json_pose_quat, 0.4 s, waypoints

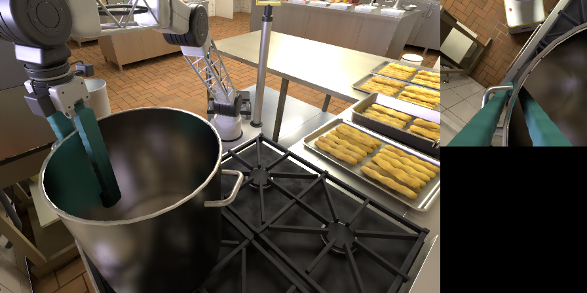R 993 -266 119, -1 -3 -100, 28 96 -3, 5. Camera 1361 62 589, -78 -7 -63, -8 100 -1
{"arm": {"position": [0.993, -0.266, 0.119], "rotation": [0.000, -0.140, -0.990, 0.016], "gripper": 0.005}}

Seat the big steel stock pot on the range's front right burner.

{"arm": {"position": [0.993, -0.264, 0.116], "rotation": [0.003, -0.143, -0.990, 0.011], "gripper": 0.021}}
